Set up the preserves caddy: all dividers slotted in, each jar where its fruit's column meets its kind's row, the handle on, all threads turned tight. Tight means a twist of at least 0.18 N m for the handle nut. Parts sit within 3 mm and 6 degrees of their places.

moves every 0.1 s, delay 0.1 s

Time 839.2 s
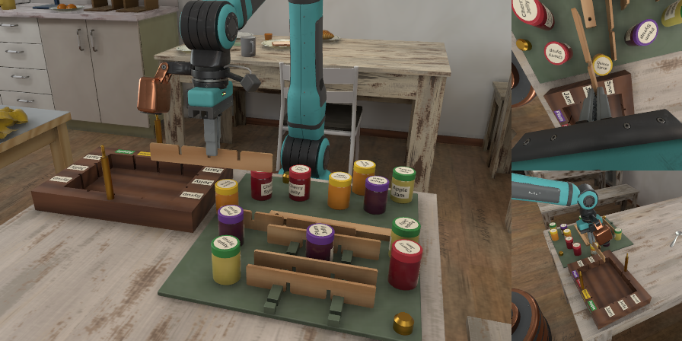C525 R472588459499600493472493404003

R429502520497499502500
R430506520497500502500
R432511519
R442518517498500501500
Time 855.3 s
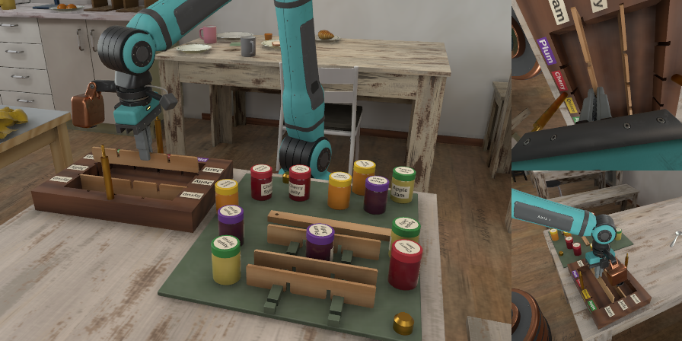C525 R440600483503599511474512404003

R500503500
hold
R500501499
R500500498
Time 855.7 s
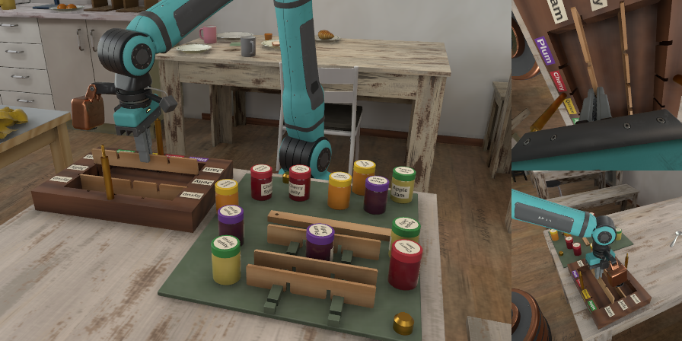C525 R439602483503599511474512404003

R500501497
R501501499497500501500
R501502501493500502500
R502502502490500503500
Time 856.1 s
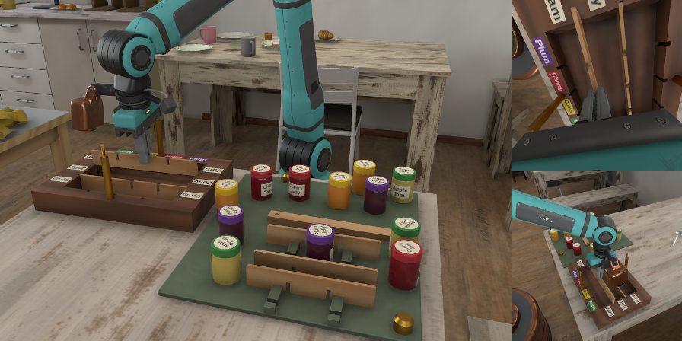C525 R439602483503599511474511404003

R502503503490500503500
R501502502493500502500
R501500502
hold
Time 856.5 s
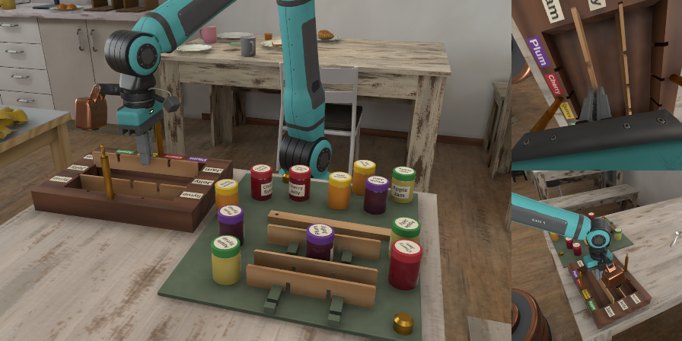C525 R439603483500600501473501404003

R501499501
hold
hold
R501502500
R501506500
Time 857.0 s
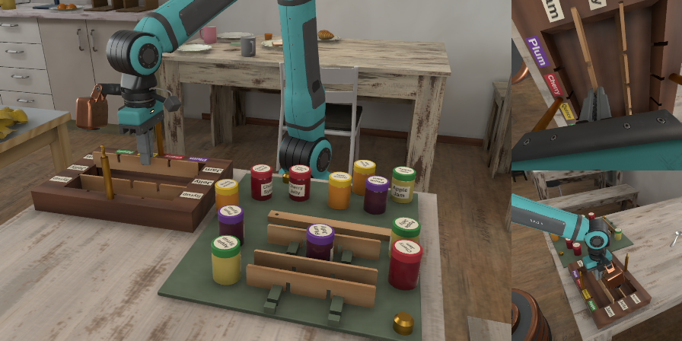C525 R439603483500600500473500404003

R501512500
R501516501
R501516501
R501514501
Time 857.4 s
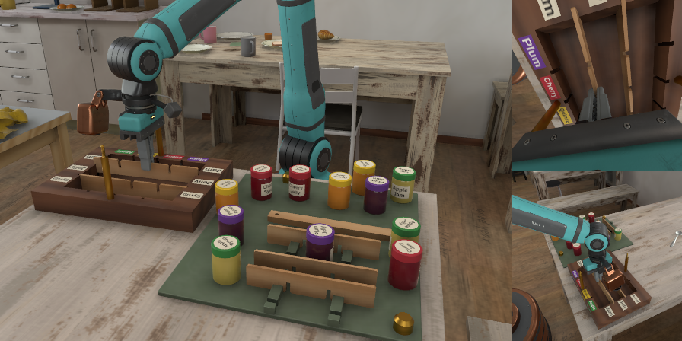C525 R439608483500600500473500404003

R501509501
hold
hold
hold
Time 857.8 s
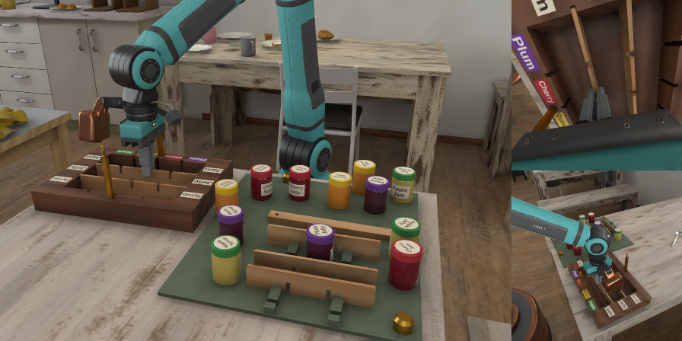C525 R439610483500600500473500404003

R500499500500500500517
hold
hold
hold
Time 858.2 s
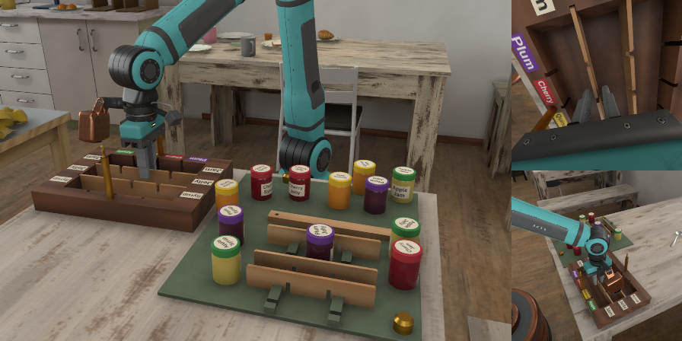C525 R439611483500600500473500404020

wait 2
R501491501
R502483500
R505469498
R511458493500500500506
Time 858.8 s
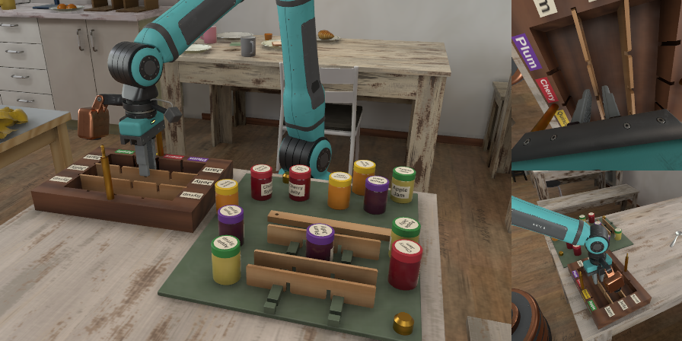C525 R440607483500600500473500404020

R523454485
R536456476
R548466467
R556476461
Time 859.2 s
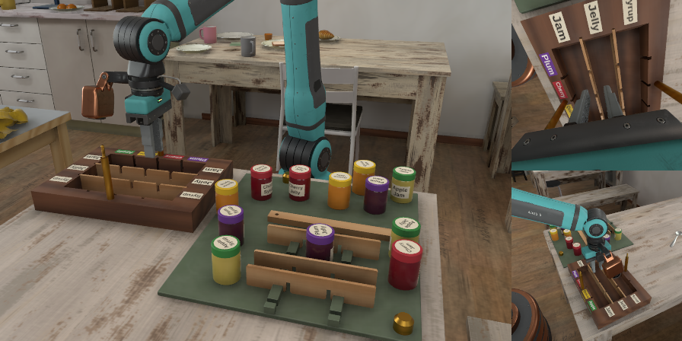C525 R448594477500600500473500404026

R560486458500501500500
R562492457
R562496457
R563499456
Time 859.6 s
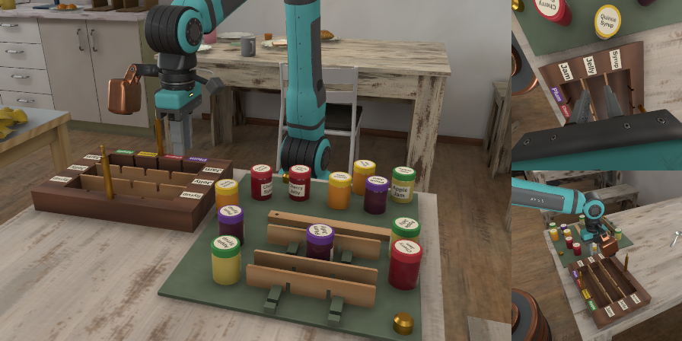C525 R467590464499600501473500404026

R563500456
R563500456
R563499456
R563500456
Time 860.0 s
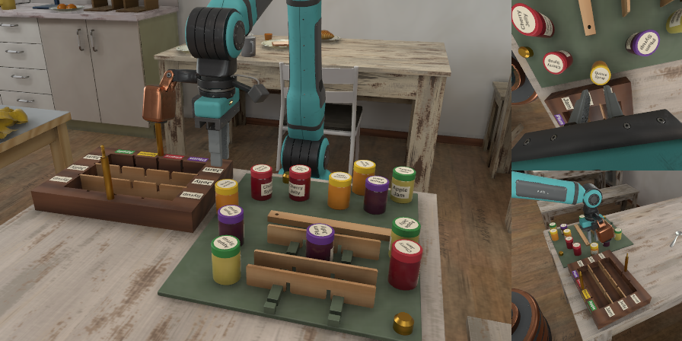C525 R486590450499600501472500404026

R563500456499501499500
R563499456
R563500457
R562499456
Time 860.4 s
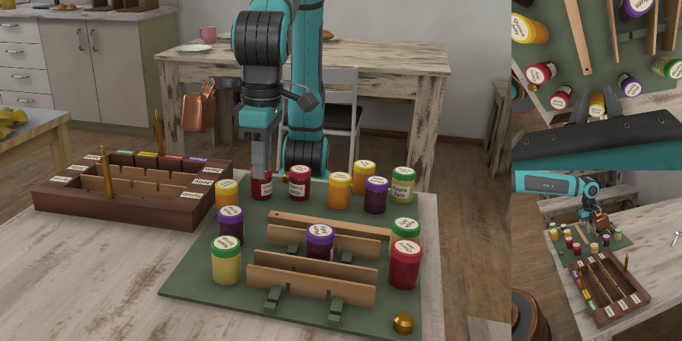C525 R506590437499600500472500404026

R562500457
R562501457
R561502458
R557504460
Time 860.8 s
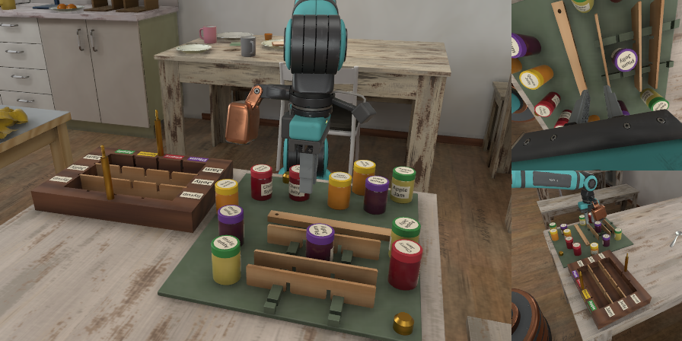C525 R525591423499600500472500404026

R547507468
R534509476
R520513487
R509514494
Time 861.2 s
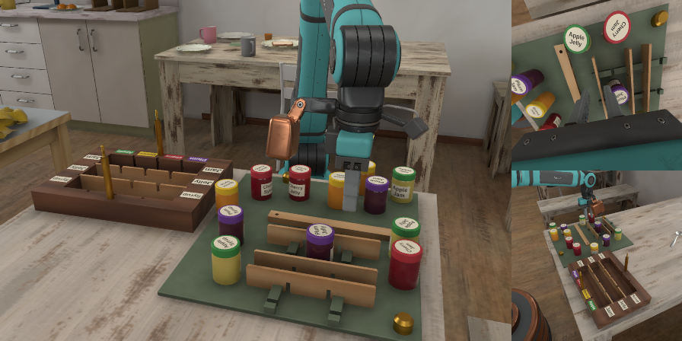C525 R538593414500600500472500404026

R503512499
hold
hold
hold
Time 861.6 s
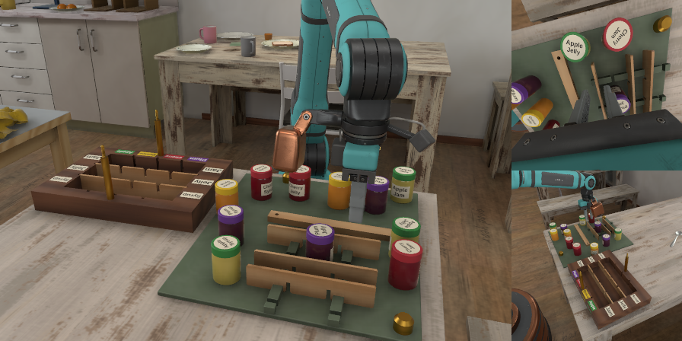C525 R539597414500600500472500404026

hold
hold
hold
R498498502
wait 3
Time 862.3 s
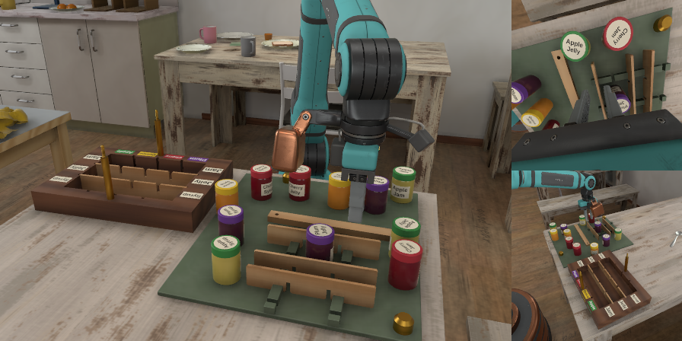C525 R538597414500600500472500404026

hold
R499505501500501500500
R499512501
R499524502
R499533502
R499533502
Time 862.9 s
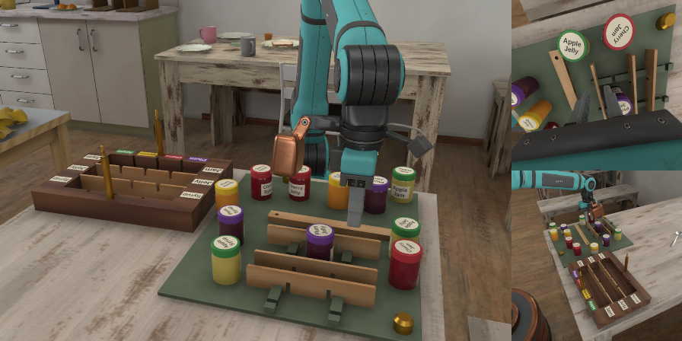C525 R538601414500600500471500404026

R499527501
R500516501
R500508501
hold
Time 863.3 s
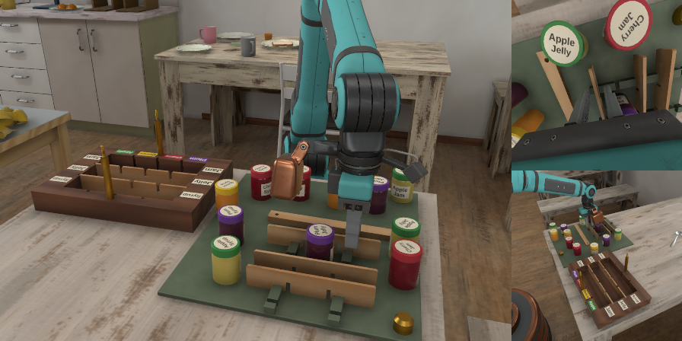C525 R538610414500600500471500404026

R499500502500500500474
hold
hold
R500498501
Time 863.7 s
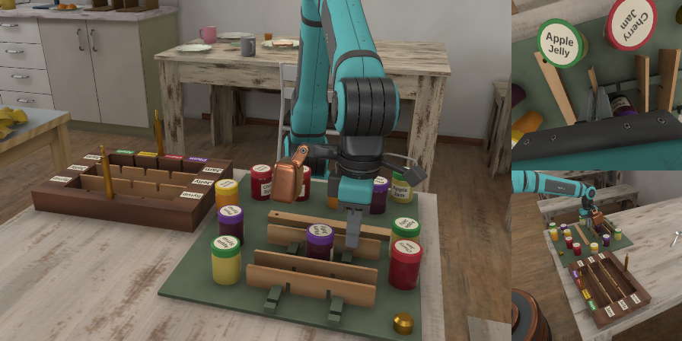C525 R538610414500600500471500404004

hold
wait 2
R500492501
R499483501
R499466501
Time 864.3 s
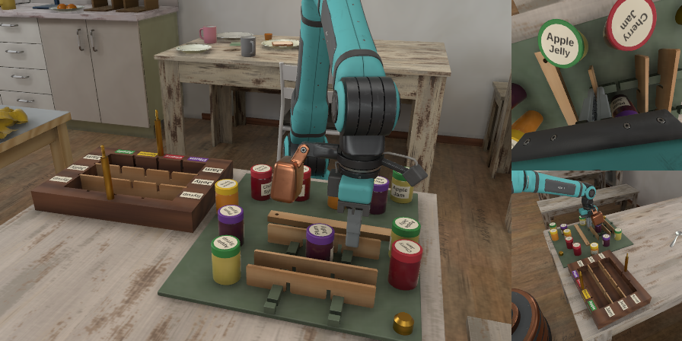C525 R538609414500600500471500404004

R498450502500501500500
R494437504500502500500
R489430506499504500500
R481429510499507500500
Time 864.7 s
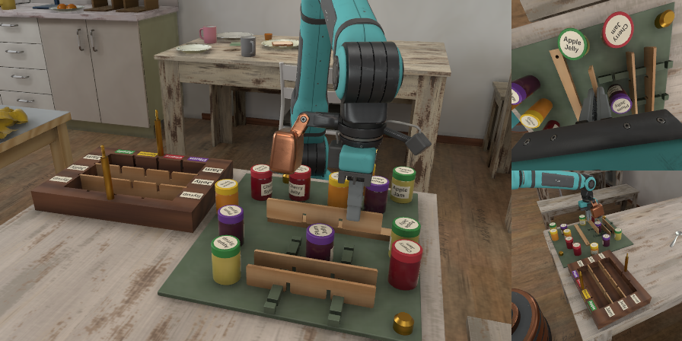C525 R537592415500600500469500405004

R473432513499510500500
R462439519499514501500
R452449523499517501500
R443463527499521501500
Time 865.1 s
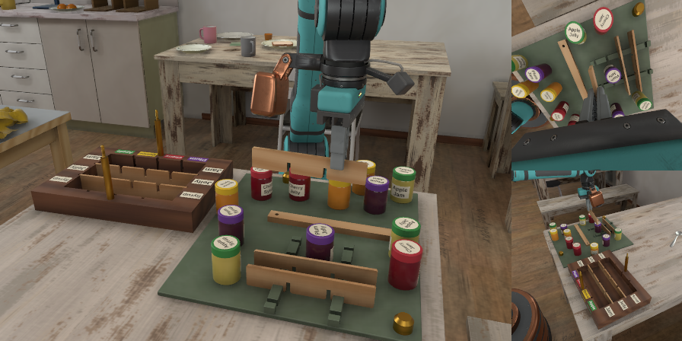C525 R529575418500600499459499409004

R437475530499523501500
R433486532498525501500
R431493533498525502500
R431496534499525502500
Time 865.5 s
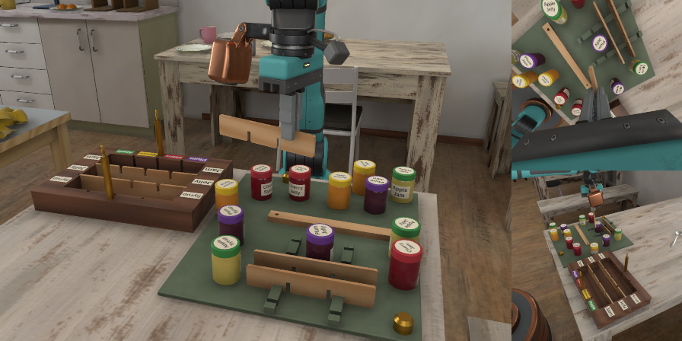C525 R507567428499600497436497424004

R431498533499525502500
R430498533499526502500
R430499534499526503500
R430499534499526503500
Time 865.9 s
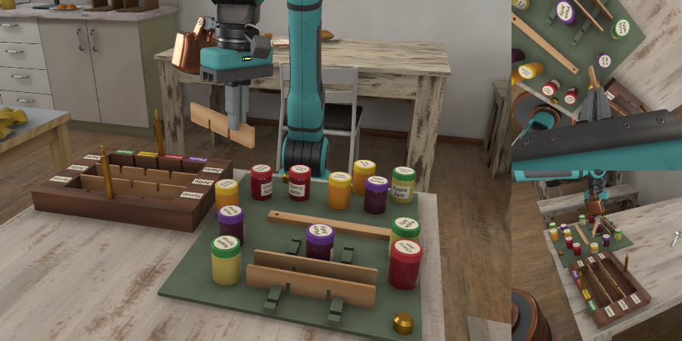C525 R485567438496600497417495444004

R431499534499526503500
R431499533500526502500
R431499533500525502500
R431499533500525502500
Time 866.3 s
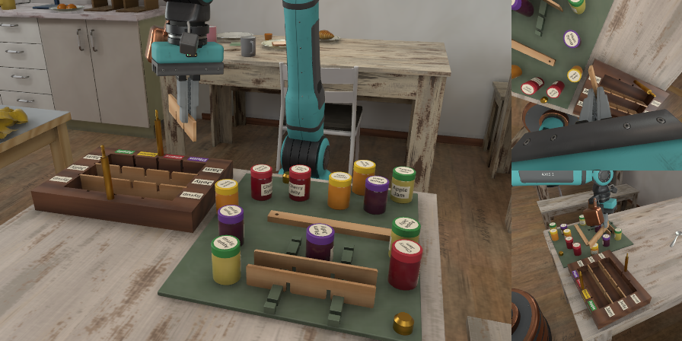C525 R466567446494600497406493466004

R431499534500525503500
R431498534500526503500
R432499534500526503500
R435500532500524503500
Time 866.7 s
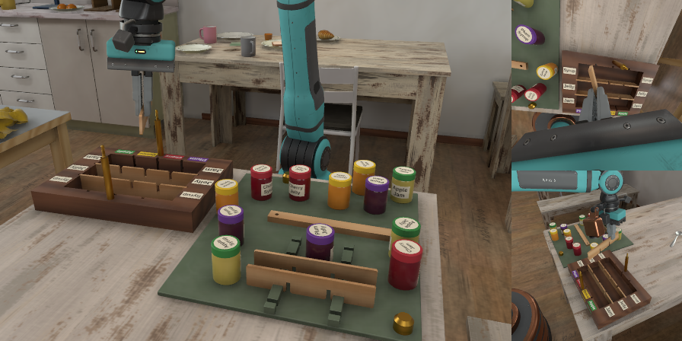C525 R442567458491600499401491496004

R440503530500522503500
R448514525501519502500
R457528521501516502500
R468545516501513501500
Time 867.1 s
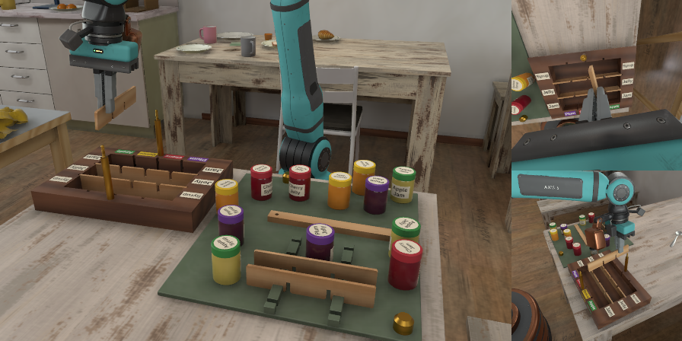C525 R424571466489599502402489518004

R477558513500509501500
R486564508500506501500
R492564505
R497552503
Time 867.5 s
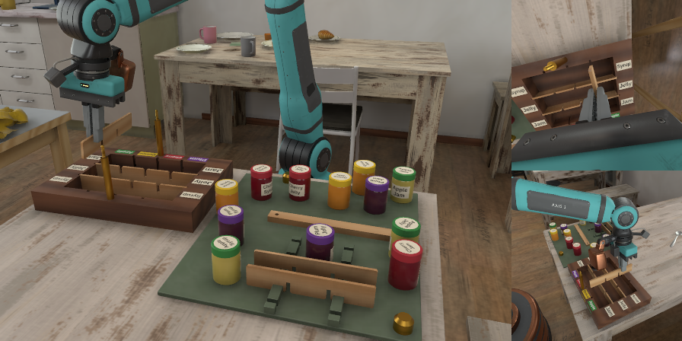C525 R418589469488599503404488526004

R499537502
R501521501
hold
hold
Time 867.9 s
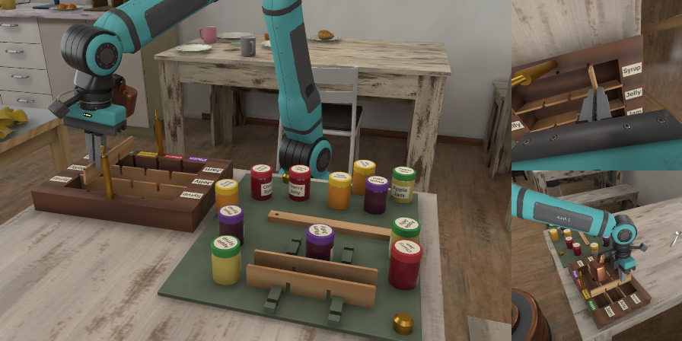C525 R417599469488599503404488526004

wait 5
R502499500
hold
hold
R502499500
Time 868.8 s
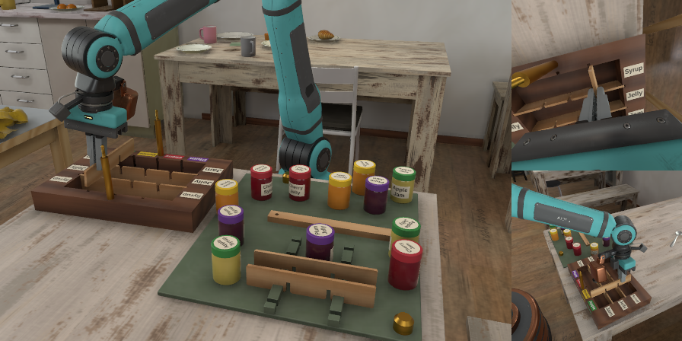C525 R418600469488599503404488526004

R501500499
hold
hold
R501499500
hold
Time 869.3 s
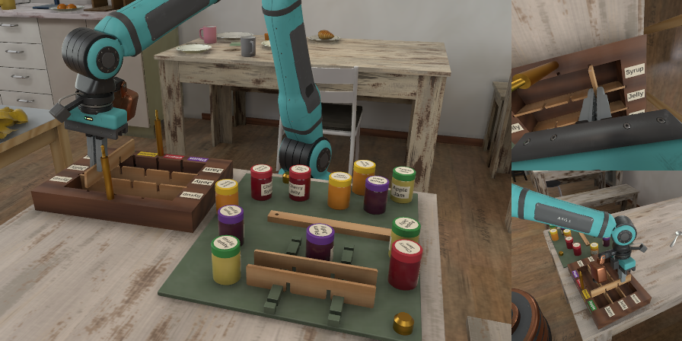C525 R418600468488599503404488526004

hold
R501501500
R501502500
R501504500
R501503500
R502502500
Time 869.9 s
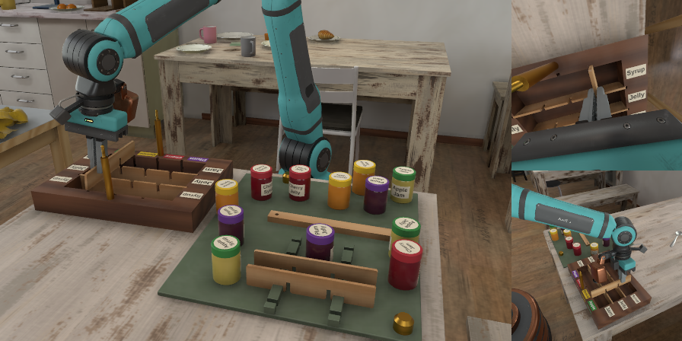C525 R418601468488599503404488526003

R503501500
R504501500
R504501500
R503502500499500496500
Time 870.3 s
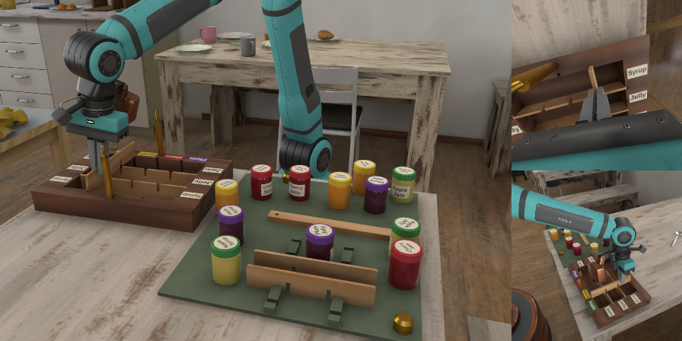C525 R418602468488599503404487526004

R501502501498500493500
R500503501497500490500
R499503501497500490500
hold
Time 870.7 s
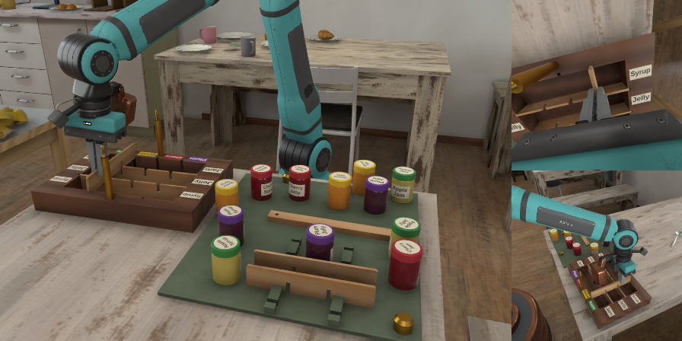C525 R418603468496600501404496526004

R500500501499501496500
hold
hold
hold
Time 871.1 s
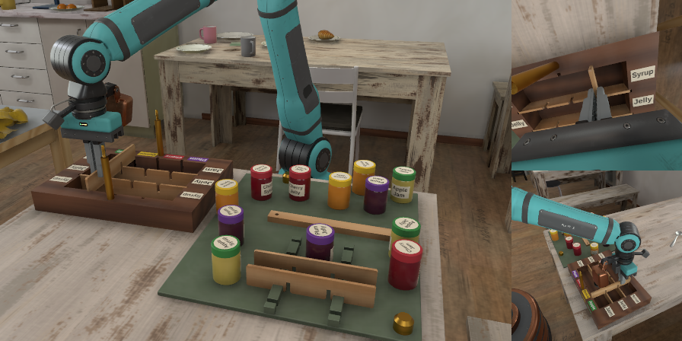C525 R418603468500600500404500527004

R501502500
R501507500
R501513500
R501516500
R501516501
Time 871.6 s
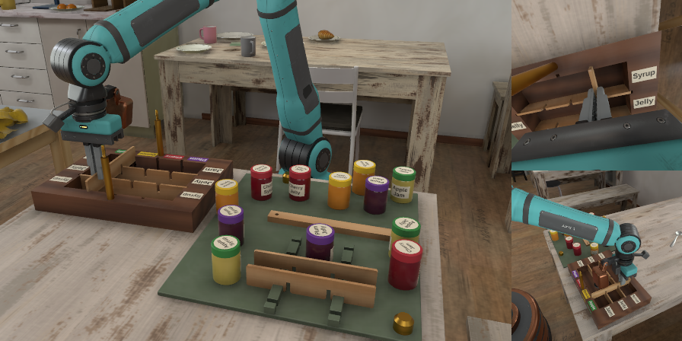C525 R418606468500600500404500527004

R502513501
R501508501
hold
hold
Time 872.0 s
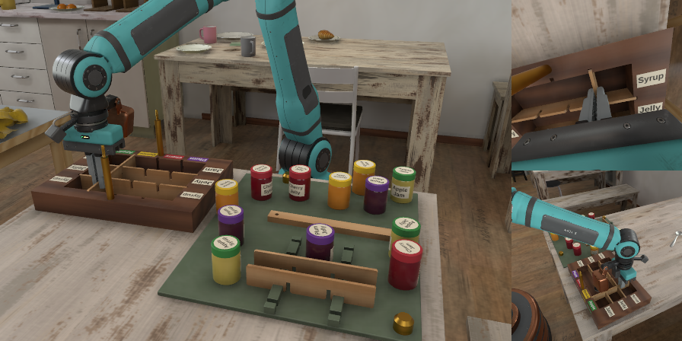C525 R418610468500600500404500527004

hold
R502499500500500500516
hold
hold
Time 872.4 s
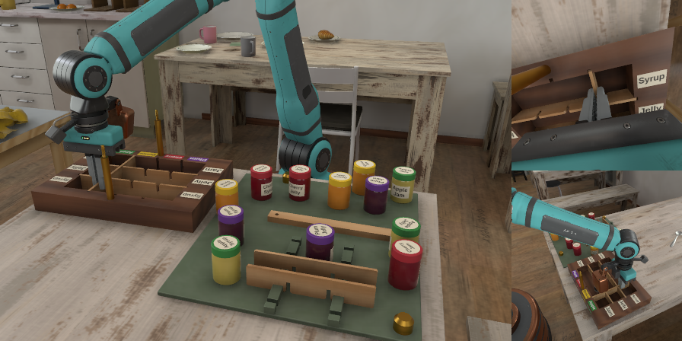C525 R418610468500600500404500527018

hold
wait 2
R501492501
R501484500
R503468499500499500500
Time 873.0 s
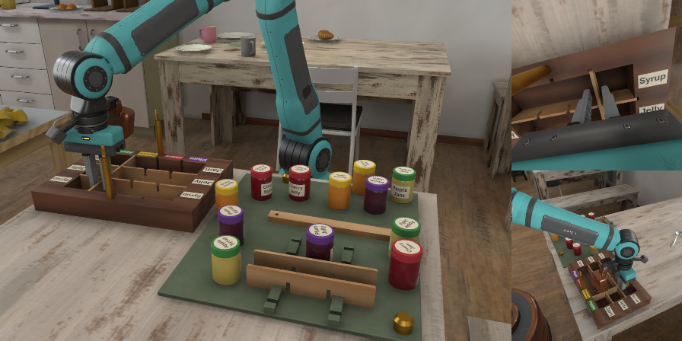C525 R418610468500600500404500527020

R507454497500498500506
R517447493500494500500
R529448488500490500500
R543457481500485500500
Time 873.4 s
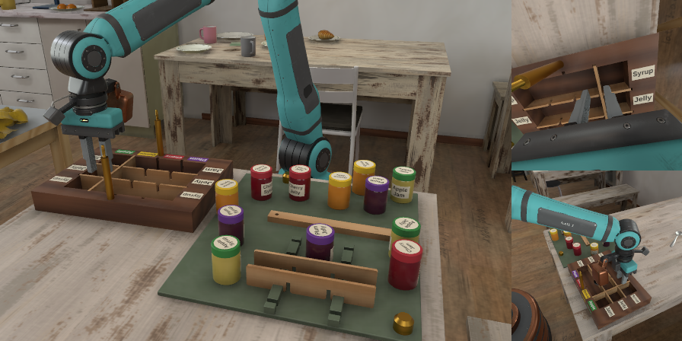C525 R420597467500600500403500524026

R554469476500481500500
R562481472500479500500
R565490469499477500500
R566495467499476500500
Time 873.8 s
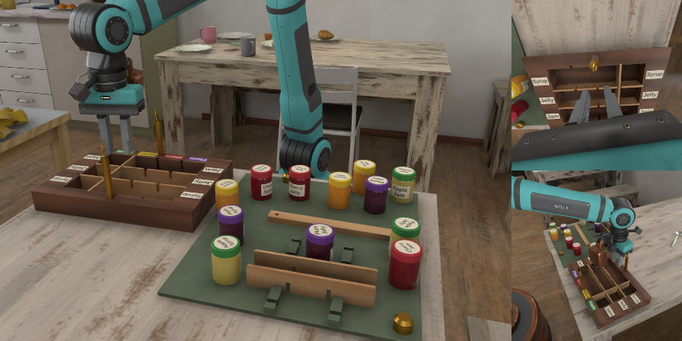C525 R436588460500600500400500504026

R566498465500476500500
R565499464500476500500
R564499462500476500500
R563499461500476499500
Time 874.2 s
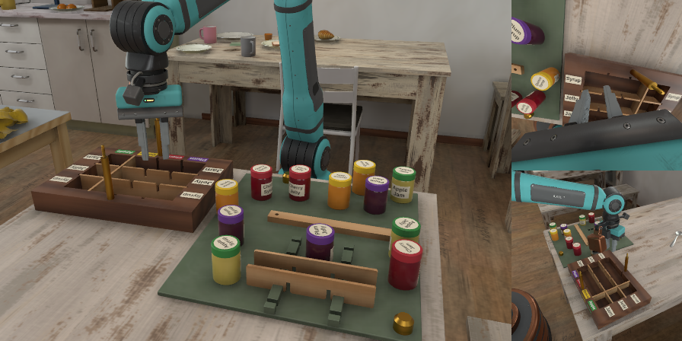C525 R457587449499600500402499479026

R562499459500476499500
R561499458500476499500
R561499457499476499500
R560499457499476500500
